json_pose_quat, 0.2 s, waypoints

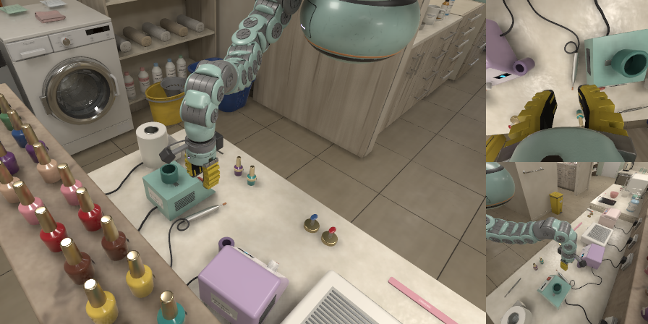R 431 433 180, 0 0 -100, 71 -71 0, 35. Camera 354 1017 732, -3 -76 -65, -100 0 5
{"arm": {"position": [0.431, 0.433, 0.180], "rotation": [0.001, -0.923, -0.384, 0.001], "gripper": 0.035}}

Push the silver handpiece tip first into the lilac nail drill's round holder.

{"arm": {"position": [0.431, 0.433, 0.160], "gripper": 0.033}}
